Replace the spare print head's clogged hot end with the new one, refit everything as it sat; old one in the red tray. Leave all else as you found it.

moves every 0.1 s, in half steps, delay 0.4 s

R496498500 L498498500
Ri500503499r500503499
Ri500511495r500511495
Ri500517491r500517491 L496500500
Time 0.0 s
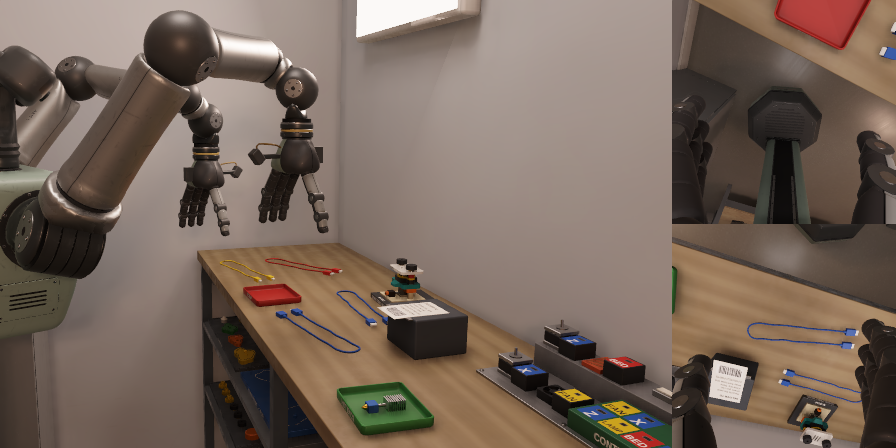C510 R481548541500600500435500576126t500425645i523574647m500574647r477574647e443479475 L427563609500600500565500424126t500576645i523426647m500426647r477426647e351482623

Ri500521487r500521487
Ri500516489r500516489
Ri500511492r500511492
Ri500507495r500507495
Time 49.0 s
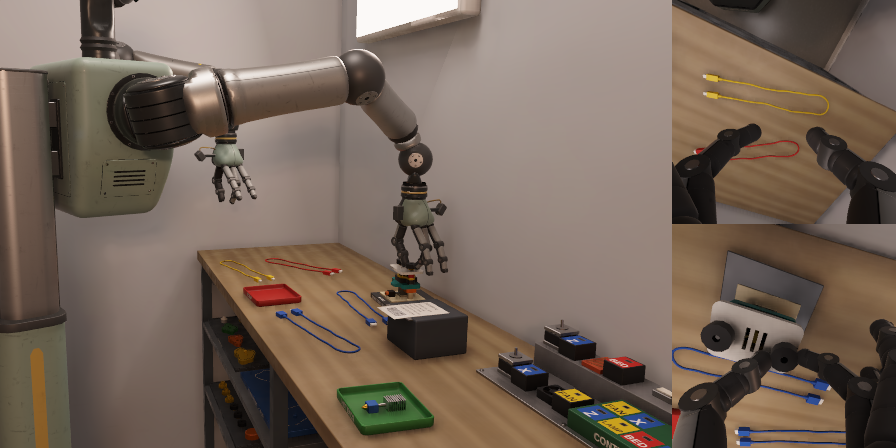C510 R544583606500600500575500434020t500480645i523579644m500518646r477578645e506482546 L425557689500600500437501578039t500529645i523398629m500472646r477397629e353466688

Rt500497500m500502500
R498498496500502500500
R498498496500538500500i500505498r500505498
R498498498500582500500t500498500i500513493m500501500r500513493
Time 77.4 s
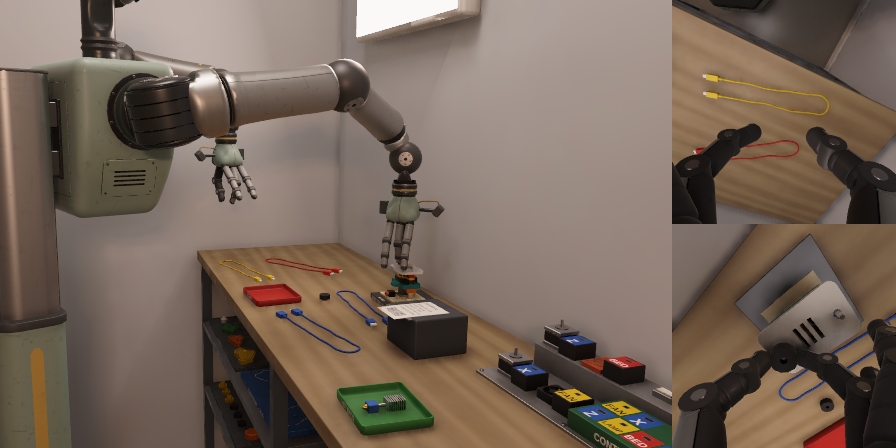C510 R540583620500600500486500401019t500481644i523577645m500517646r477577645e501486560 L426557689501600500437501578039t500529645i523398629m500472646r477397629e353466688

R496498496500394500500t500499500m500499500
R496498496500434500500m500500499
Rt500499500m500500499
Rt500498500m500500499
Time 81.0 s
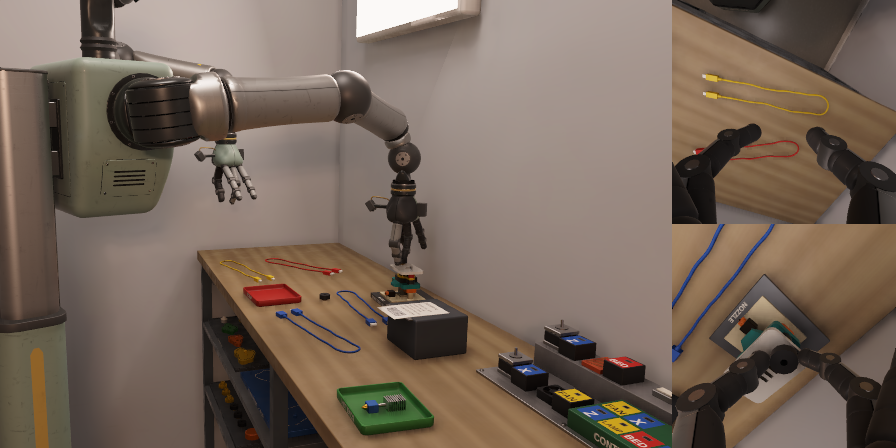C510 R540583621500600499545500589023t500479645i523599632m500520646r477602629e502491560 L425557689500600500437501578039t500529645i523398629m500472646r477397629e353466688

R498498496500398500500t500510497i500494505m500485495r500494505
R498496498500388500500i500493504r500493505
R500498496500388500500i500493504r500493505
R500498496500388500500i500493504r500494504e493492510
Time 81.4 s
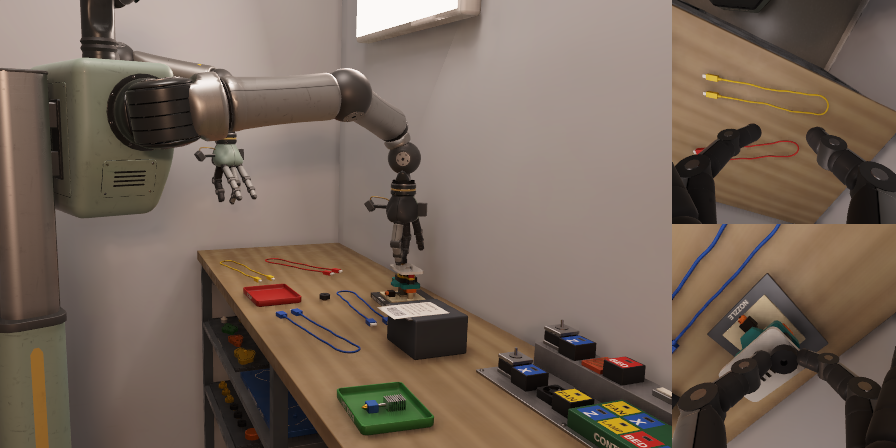C510 R540583621500600500523500597020t500481644i523595636m500518646r477596634e502490559 L425557689501600500437501578039t500529645i523398629m500472646r477397629e353466688

R498498498500390500500i500493504r500494503e495504510
R498498498502388500500i500493504r500496502
R498498498502386500500r500497502e498506506
R498498500500390500500t500510496r500495502e497514508
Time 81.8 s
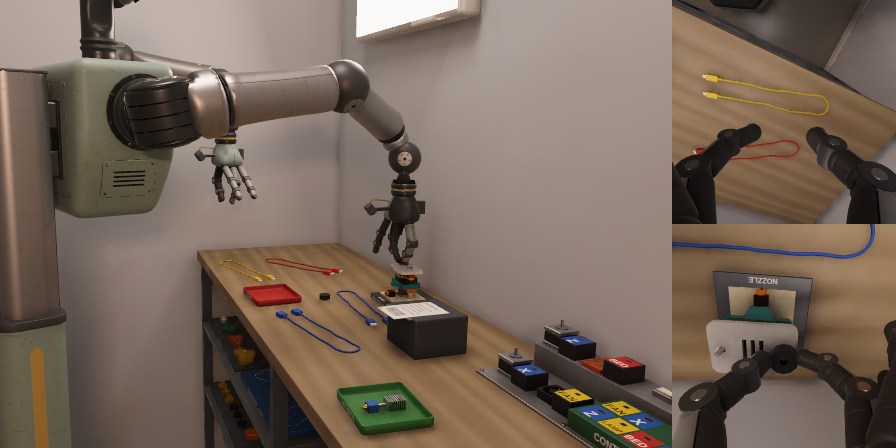C510 R540583620500600499444501583019t500480645i523586641m500518646r477589640e501486560 L425557689501600500437501578039t500529645i523398629m500472646r477397629e353466688

R498498500500390500500e495508510
R496498500500388500500i500499500r500498501e495502508
R496498500500386500500i500499500r500497501e495502508
R496498500500386500500e495502508
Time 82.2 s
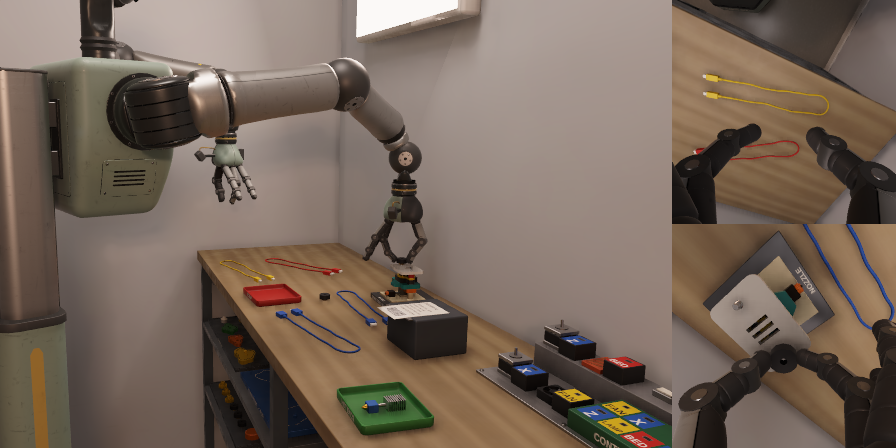C510 R540583620500600500401500513019t500480645i523580644m500518646r477584643e501486560 L425557689501600500437501578039t500529645i523398629m500472646r477397629e353466688

R494498500500388500500i500499500e495506510
R494498500500386500500e498508506
R494498500500390500500e498508506
R494498500500388500500e498506506
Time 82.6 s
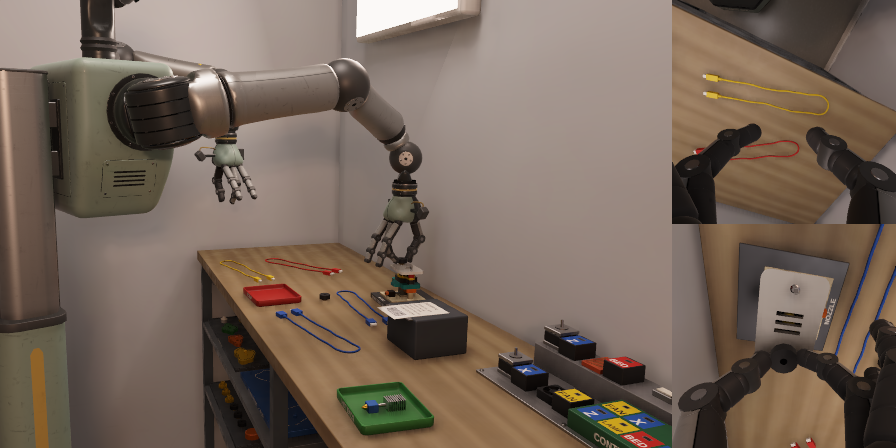C510 R540583620500600500423500437019t500481644i523579645m500518646r477579645e501485560 L426557689500600500437501578039t500529645i523398629m500472646r477397629e353466688

R494498498500386500500e498506506
R494498498500390502500
R494498498500388502500t500505499m500493498e495504508
R492498497500388500500t500499500m500499500
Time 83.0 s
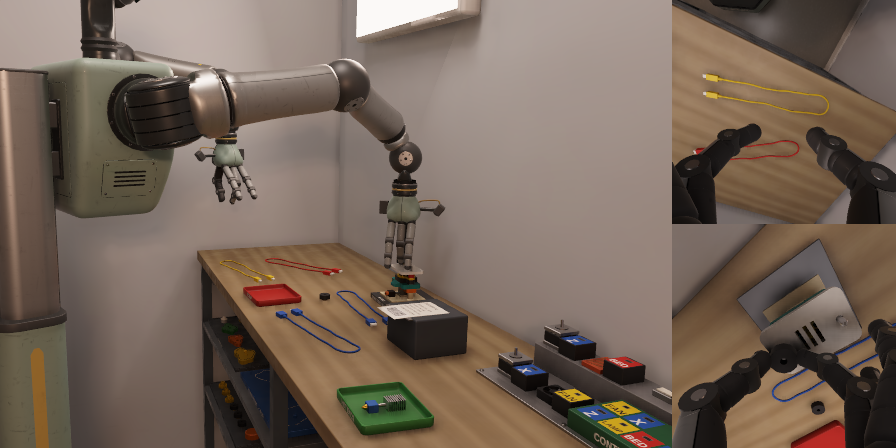C510 R541583620501600500497500400019t500481644i523578645m500518646r477578645e501486560 L426557689500600500437501578039t500529645i523398629m500472646r477397629e353466688

R494498496502412500500m500500499e498500506
R494498496500456500500t500499500m500500499
Rt500499500
R498500498500498500500t500499500m500499500
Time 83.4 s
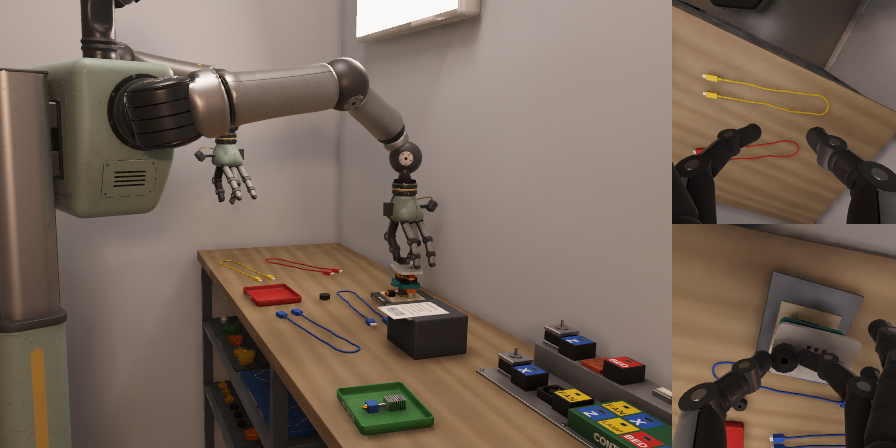C510 R540583621500600500571500430021t500480645i523578645m500519646r477578645e500485560 L425557690500600500437501578039t500529645i523398629m500472646r477397629e353466688

Rt500497500m500501500
R498498496
R498498496500526500500m500501500
R498498496500570500500
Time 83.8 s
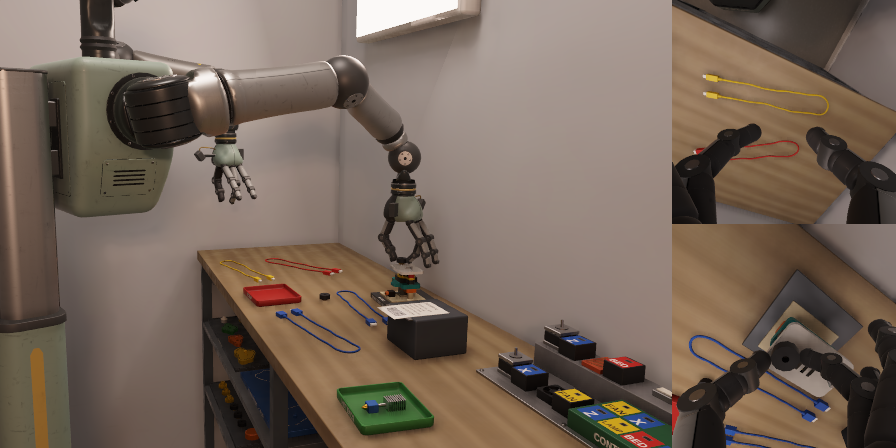C510 R540583621500600500584500445024t500479645i523578645m500521646r477578645e500484560 L425557689501600500437501578039t500529645i523398629m500472646r477397629e353466688

R498498498500600500500t500499500i500508496r500508496
R498498496500612500500t500499500i500514493m500501500r500514492
R498498496500612500500t500499500i500514492r500514492
R498500496500614500500t500499500i500513491r500512492
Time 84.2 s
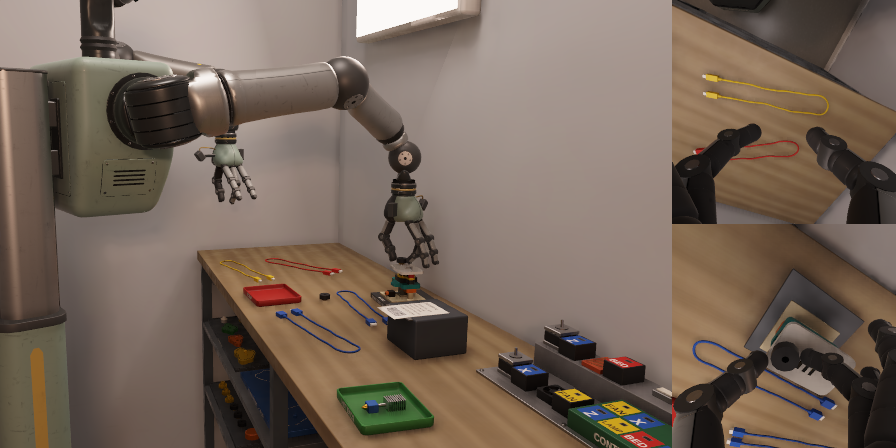C510 R540583621500600500569500427028t500476645i523578645m500522646r477578645e501486560 L425557689501600500437501578039t500529645i523398629m500472646r477397629e353466688

R498500496500612500500i500511492r500509494e500512504
R496498496500610500500i500509494r500508495e495502508
R498496496500610500500i500506496r500506496e495500508
R498498498500610500500r500504496e495504510
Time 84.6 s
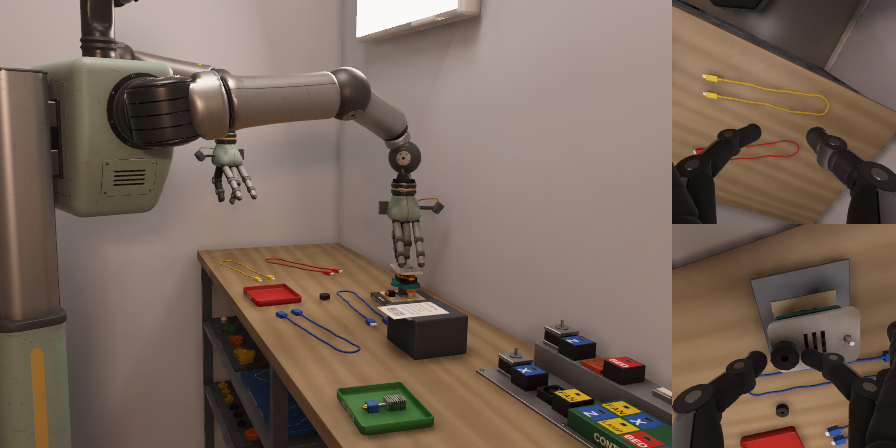C510 R540583621500600500491500400029t500476645i523593637m500523646r477592637e502491560 L425557689501600500437501578039t500529645i523398629m500472646r477397629e353466688

R498500498500610500500i500501499e495504510
R498500498500610500500r500501499e495506510
R498498496500612500500e495502508
R498498496500614500500r500503498e498504506
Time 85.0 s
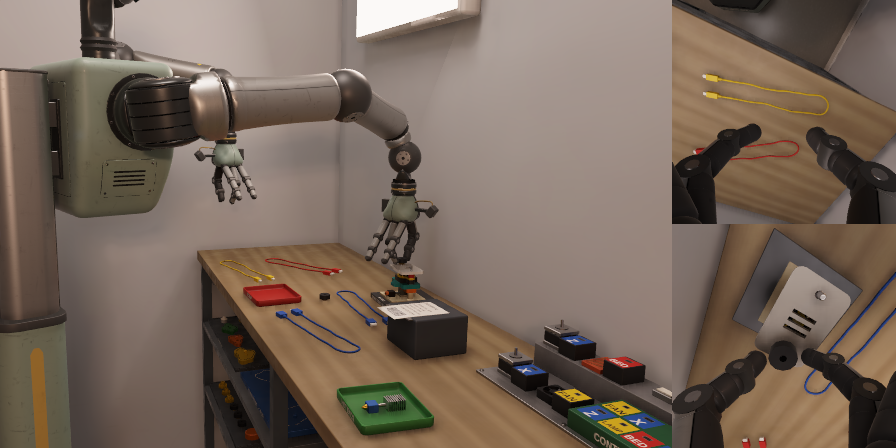C510 R540583621500600500421500439030t500475645i523601630m500523646r477601630e502491559 L425557689501600500437501578039t500529645i523398629m500472646r477397629e353466688

R498498496500610500500r500504496e495508510
R498500496500610502500r500502498e497508508
R496498496500612500500e495502508
R498498496500614500500e495502508
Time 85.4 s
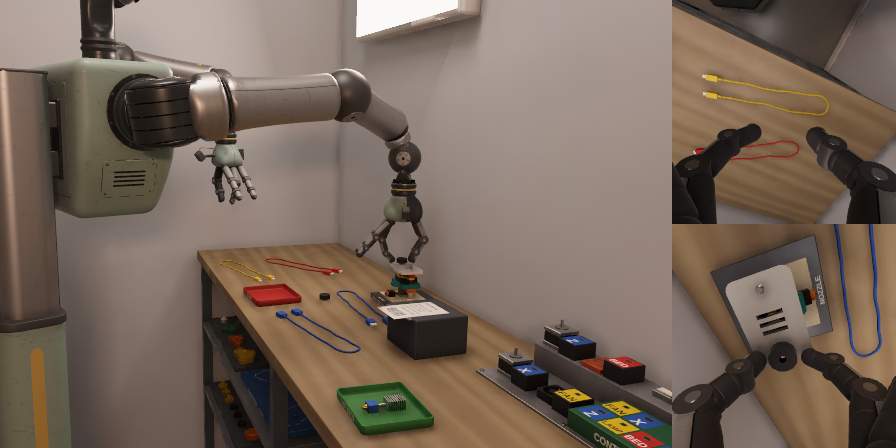C510 R540583621501600500402501518030t500475645i523602630m500523646r477600631e502490559 L425557689501600500437501578039t500529645i523398629m500472646r477397629e353466688

R498498496500612500500e498504506
R498498496500614500500e495508510
R498498496500612500500t500503500m500497500e495508510
R496500498500612500500t500505500m500496500e498504506
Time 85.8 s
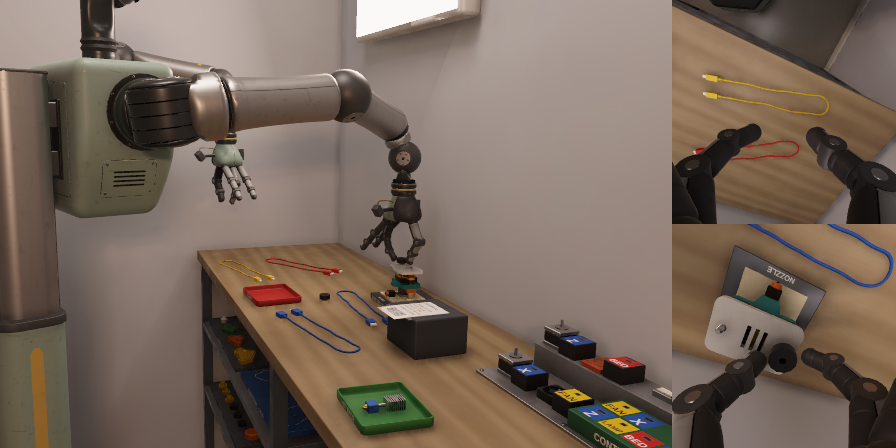C510 R540583621500600500447501585030t500475645i523602630m500523646r477602629e502491560 L425557689501600500437501578039t500529645i523398629m500472646r477397629e353466688

R498498496500588500500m500496500
R498498496500544500500t500501500m500499500
Rt500503499i500499501m500494498r500499501
Rt500507497i500495504m500488496r500494505
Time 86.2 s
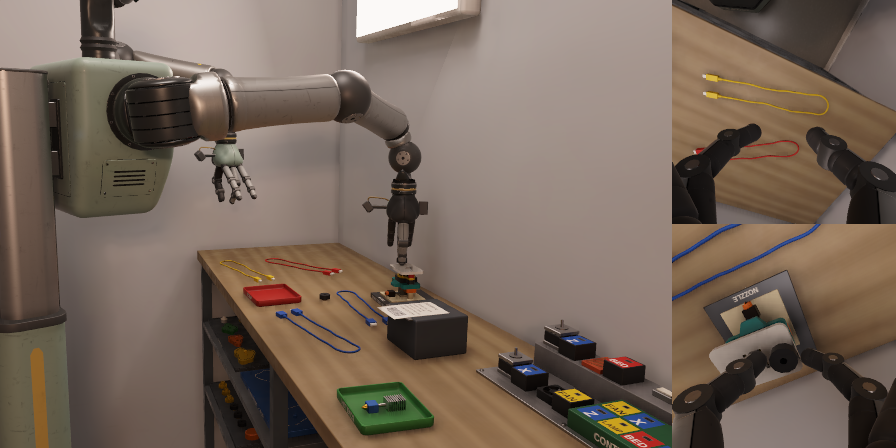C510 R540583621500600499527500596026t500477645i523602630m500521646r477602629e502491560 L425557689501600500437501578039t500529645i523398629m500472646r477397629e353466688

Rt500505498i500494505m500492497
R498498496502474500500t500506499i500494505m500492498r500494505e496492506
R498496496502430500500i500494505r500494505
R498496496500400500500i500494505m500492498r500494505
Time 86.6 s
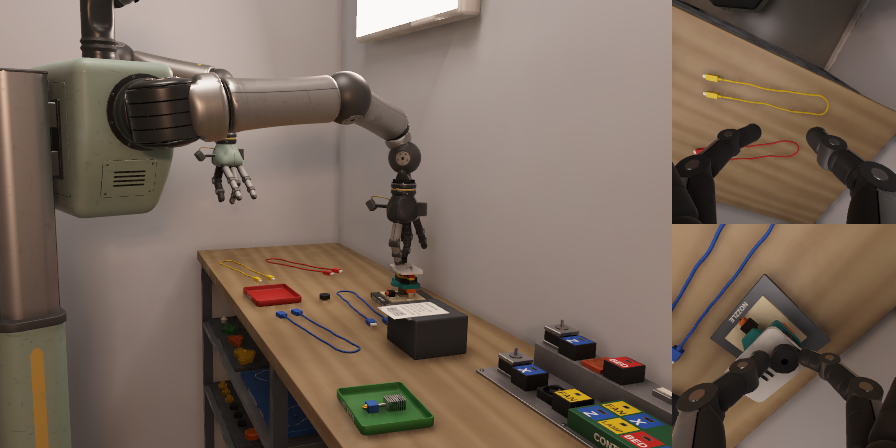C510 R540583621500600499545501589021t500479644i523601631m500519646r477601631e502492560 L425557689501600500437501578039t500529645i523398629m500472646r477397629e353466688

R498498498500390500500t500507498i500493505m500491497r500493505
R498498498500390500500t500508497m500489496
R498498498500390500500t500509497m500488496e493492508
R498498498502388500500t500510496i500498501m500486495r500497502e498502504
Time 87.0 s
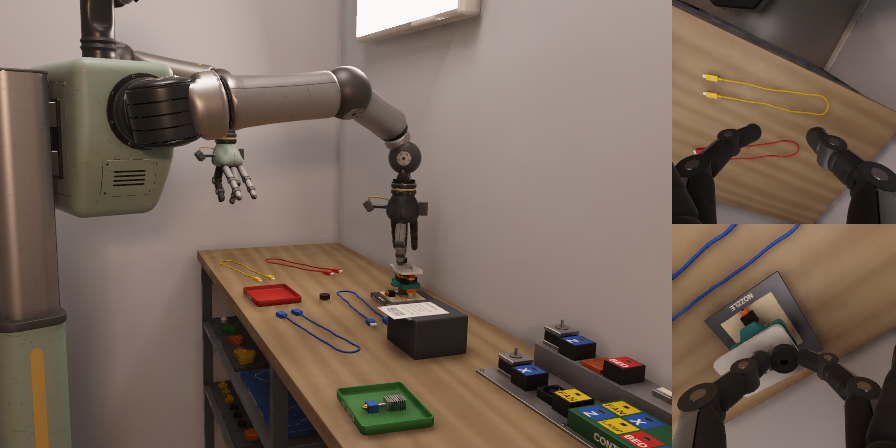C510 R540583620500600500502500600021t500480645i523594637m500518646r477594637e501488560 L425557689501600500437501578039t500529645i523398629m500472646r477397629e353466688

R498498498502388500500t500511496i500497501r500497502e498506506
R498498498500386500500i500497502e495506510
R498498500500388500500i500496502e495506510
R496498500500388500500i500495502e498506506
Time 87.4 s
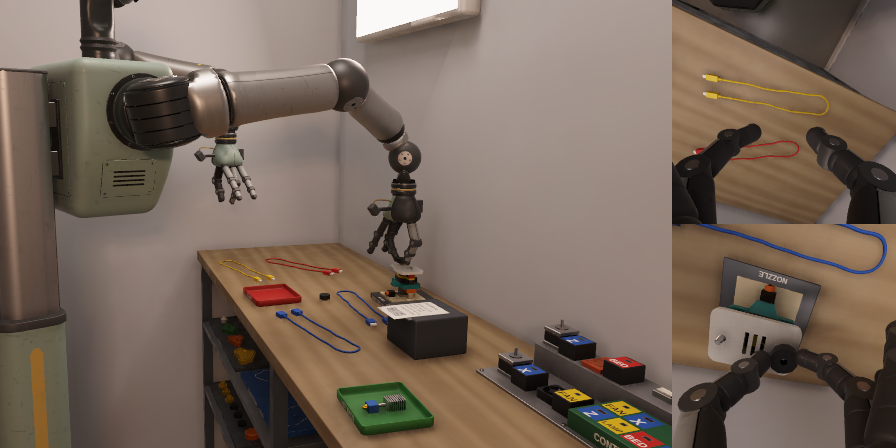C510 R540583620500600500428500570020t500480645i523589640m500517646r477588640e501486560 L425557689501600500437501578039t500529645i523398629m500472646r477397629e353466688

R496498500502390500500i500498501e495504510
R496498500500390500500i500497501e495506510
R496498500500386500500i500496502e495504508
R496498500500386500500e498508506
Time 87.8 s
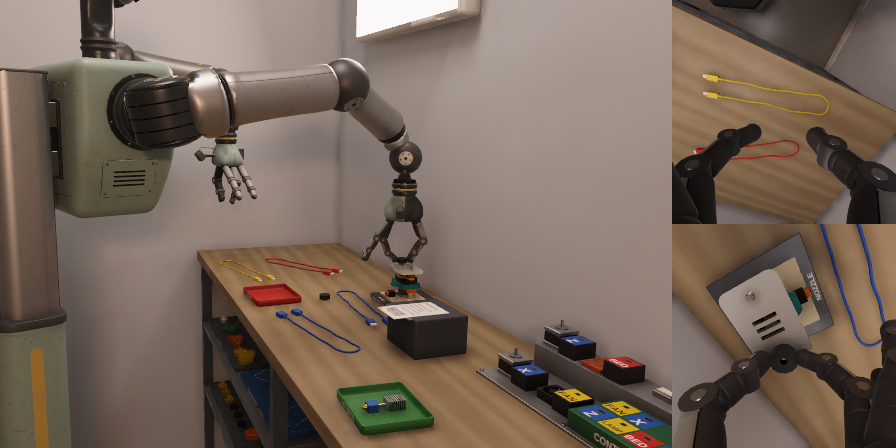C510 R540583620500600500400500492019t500480645i523583643m500517646r477586642e501486560 L425557689501600500437501578039t500529645i523398629m500472646r477397629e353466688

R494498500500388500500e498508506
R494498498500388500500e498506506
R494498498500390500500e498506506
R494498498500386500500e498506506
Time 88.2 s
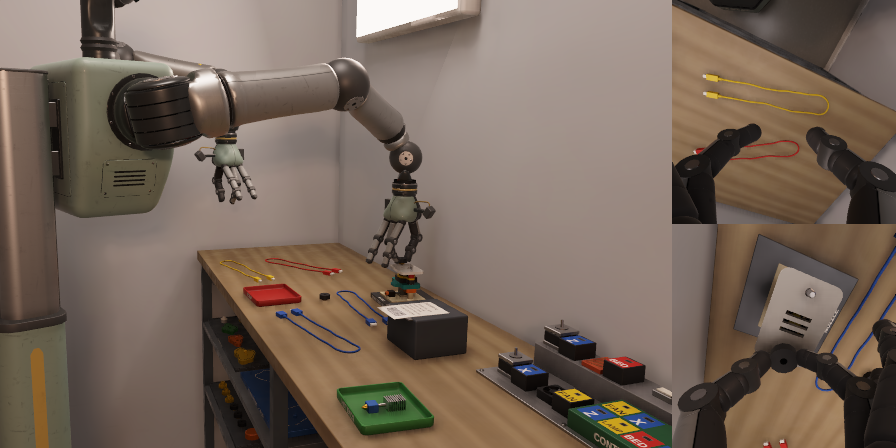C510 R540583620500600500438500421019t500480645i523580644m500517646r477586642e501486560 L425557689500600500437501578039t500529645i523398629m500472646r477397629e353466688

R494498498500390500500
R494498498500390502500t500505499m500493498e495504508
R494498498500388502500t500499500m500499500
R496498498500414500500m500500499e495500508
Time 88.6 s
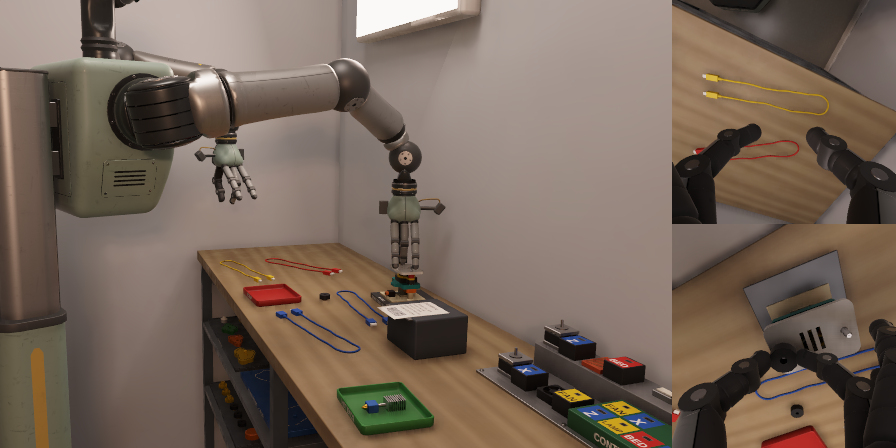C510 R540583620501600500518499402019t500480645i523579645m500517646r477586642e501486560 L426557689500600500437501578039t500529645i523398629m500472646r477397629e353466688

R496498498500458500500m500500499
Rt500498500m500500499
Rt500498500
Rt500497500m500502500
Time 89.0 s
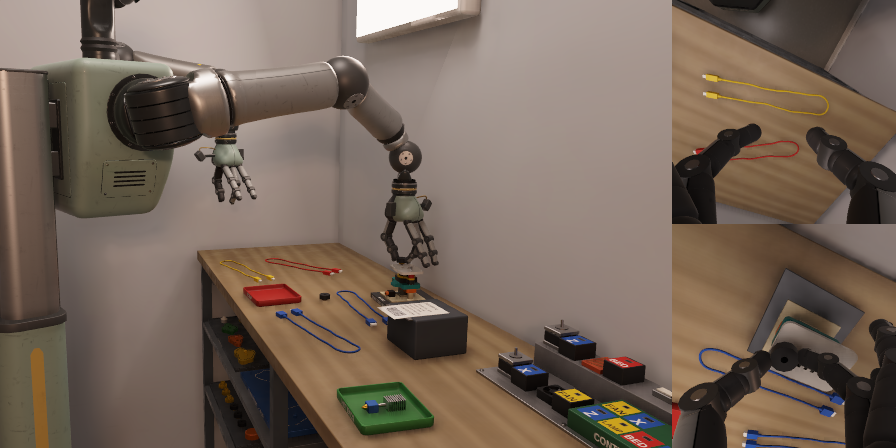C510 R540582621500600499581499441022t500480645i523579645m500520647r477586642e500484560 L425557689501600500437501578039t500529645i523398629m500472646r477397629e353466688

R498498496502526500500t500497500
R498498496502570500500
R498500496500600500500i500502499r500501499
R498500496500610500500i500512493m500501500r500509494
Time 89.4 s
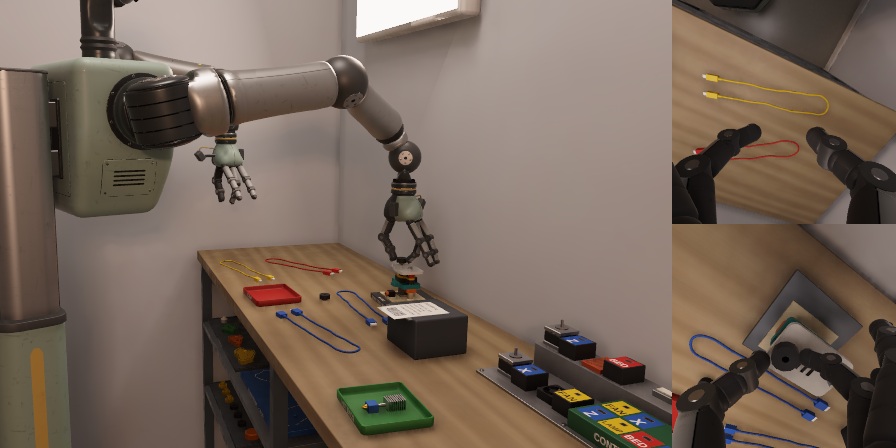C510 R540582621500600499583500445025t500478645i523579645m500521646r477586642e500484561 L425557689501600500437501578039t500529645i523398629m500472646r477397629e353466688

R498498496500612500500i500513493
R498498496500612500500t500499500i500514492r500509493
R498498498500610500500i500512491r500506495e495508510
R498500496500612500500i500509493r500507494
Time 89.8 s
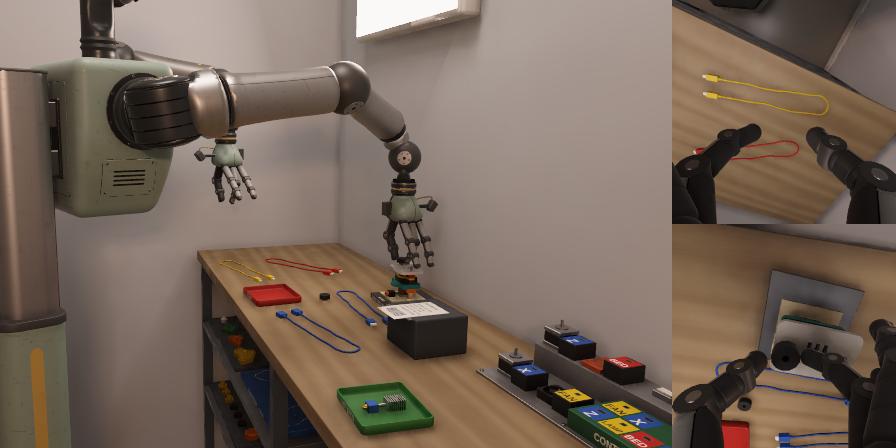C510 R540582621500600500534500406029t500476645i523582643m500522646r477588641e502488559 L425557689501600500437501578039t500529645i523398629m500472646r477397629e353466688

R498496498500612500500i500507494r500509493e495504510
R498500496500610502500e493498512
R498498498500612500500r500504496
R496498496500612500500r500502498e493508512
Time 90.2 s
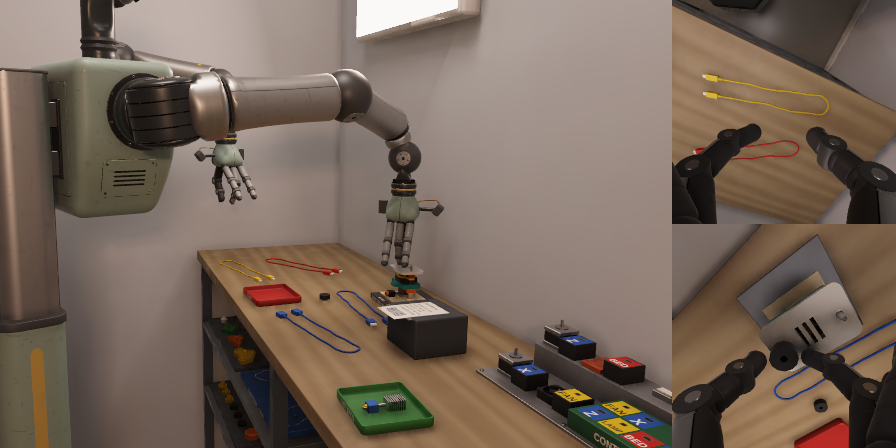C510 R540582621501600500452500412030t500475645i523598633m500523646r477595636e502491559 L425557689501600500437501578039t500529645i523398629m500472646r477397629e353466688

R498498496500614500500i500501499e498504506
R498498496500614500500e495498508
R498500496500612502500
R498498496500612500500e495508510
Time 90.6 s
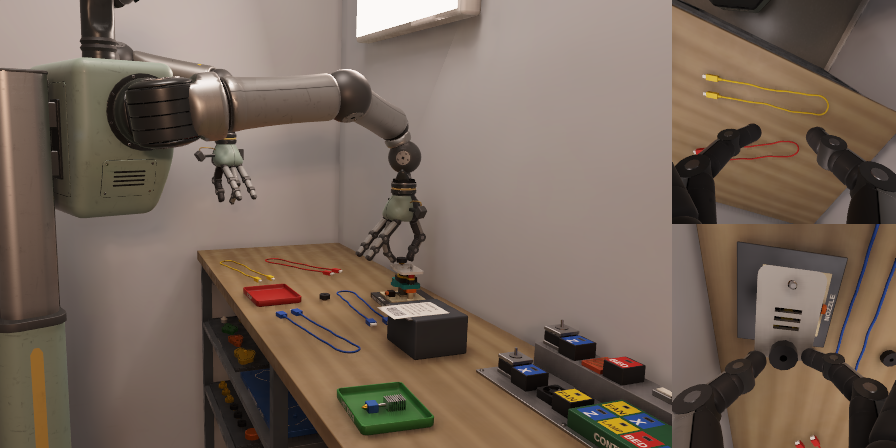C510 R540583621500600500403500476030t500475645i523602630m500523646r477602630e502491559 L425557689501600500437501578039t500529645i523398629m500472646r477397629e353466688

R496500496500610500500e495502508
R498498496500612500500e495498508
R498498496500612500500t500503500m500497500e498504506
R498498496500612500500t500505500m500496500e498506506
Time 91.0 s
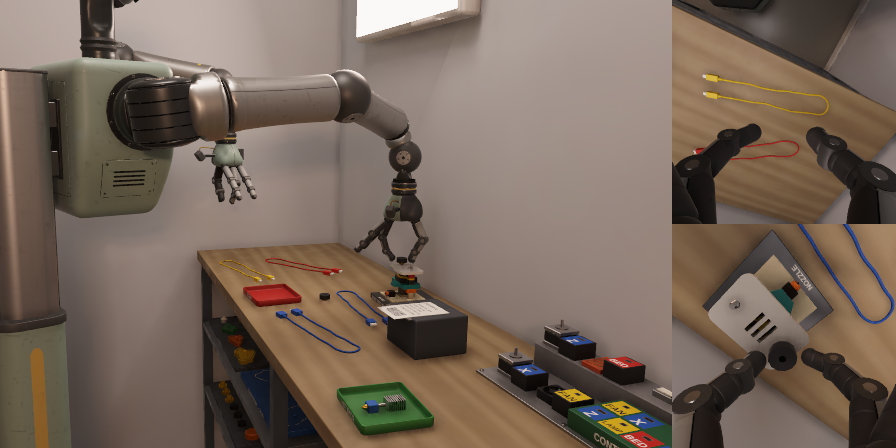C510 R540583621500600500417500556030t500475645i523602629m500523646r477603629e502491560 L425557689501600500437501578039t500529645i523398629m500472646r477397629e353466688

R498500496500588500500
R498498498500540500500t500504500m500496500
R496498498500512500500t500503499i500499501m500496499r500499501
Rt500506498i500495504m500491497r500495504
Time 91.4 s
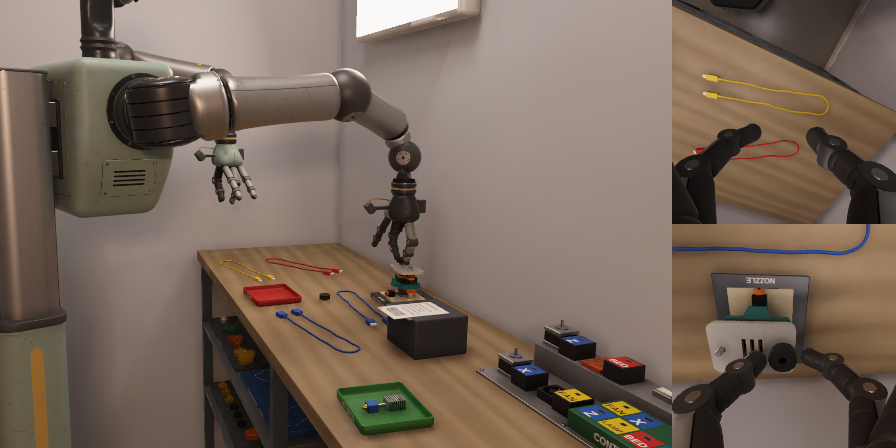C510 R540582621500600500487500599026t500477645i523603629m500521646r477603629e502491559 L425557689501600500437501578039t500529645i523398629m500472646r477397629e353466688

Rt500510496i500494505m500486494r500494505
R498498496502474500500i500494505m500486495r500494505
R498498496502430500500t500510496i500494505m500486495r500494505e493484508
R498496496500400500500t500510497i500494505r500494505
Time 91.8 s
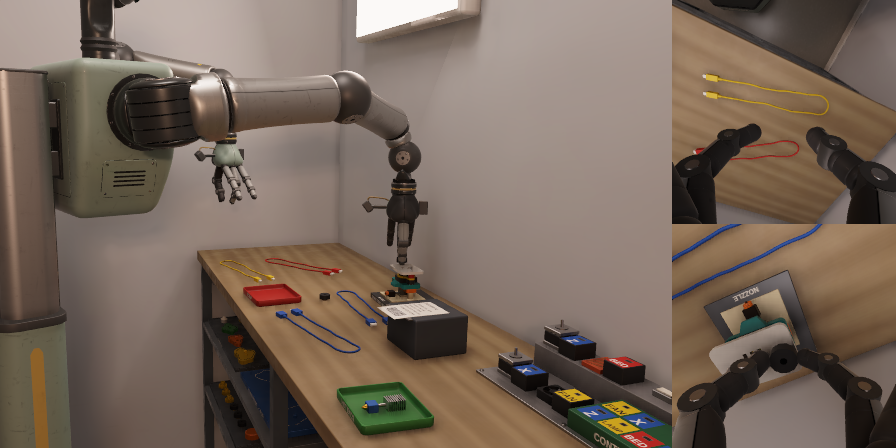C510 R540583621500600499505501600021t500479645i523601630m500518646r477601630e502491560 L425557689501600500437501578039t500529645i523398629m500472646r477397629e353466688

R498496498500390500500i500493505r500493505
R498498498500390500500i500493504r500493504
R498496498500388500500e493492508
R498498498502386500500i500494503r500495503e498504506
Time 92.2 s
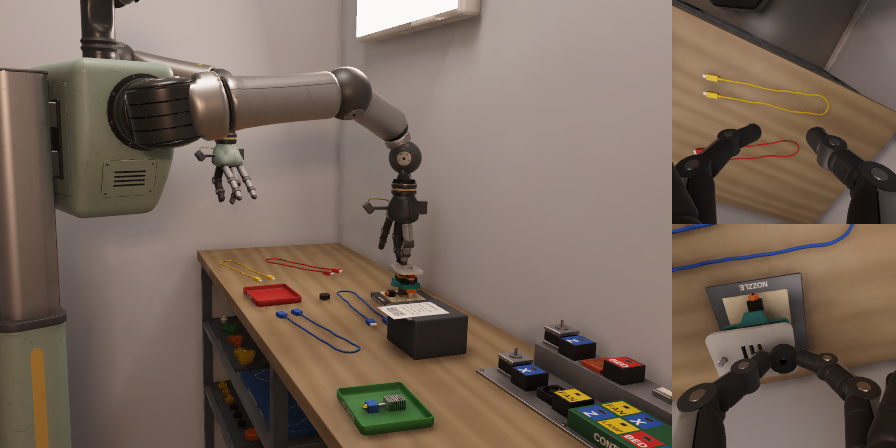C510 R540583620500600500461500592019t500480644i523594636m500517646r477594636e501488560 L425557689501600500437501578039t500529645i523398629m500472646r477397629e353466688

R498498498502390500500i500493504r500493504e498506506
R498498498500388498500e498506506
R496498498500388498500i500494503e497510508
R496498498500386500500
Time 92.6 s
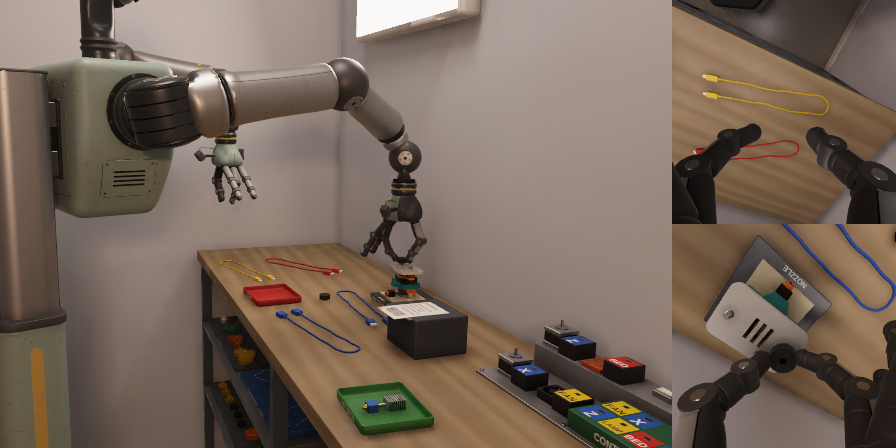C510 R540583620500600500406500534019t500480645i523586641m500517645r477587641e501486560 L425557689501600500437501578039t500529645i523398629m500472646r477397629e353466688

R496498500500388500500e495506510
R496496500500390500500e497512508
R496498498500390500500
R496498498500388500500e495504510
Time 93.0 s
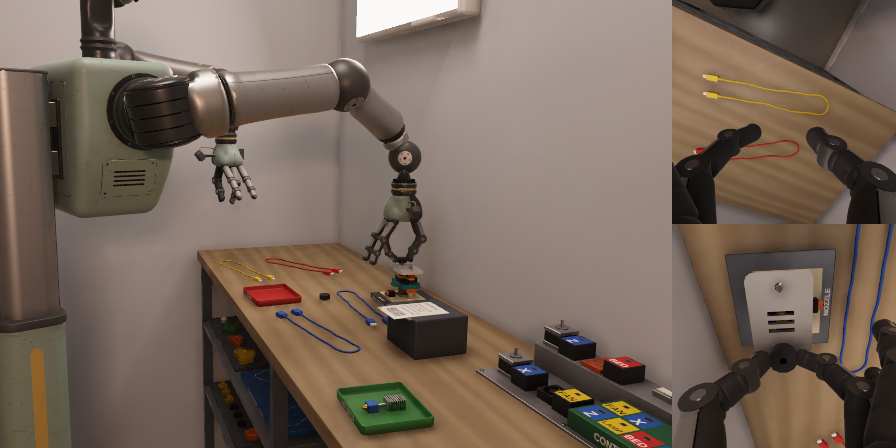C510 R540583620500600500412500453019t500480645i523579645m500517646r477581644e501485560 L426557689501600500437501578039t500529645i523398629m500472646r477397629e353466688

R494498498500388500500e497510508
R494498498500390500500e497510508
R494496498500388500500e498506506
R494494498500388502500
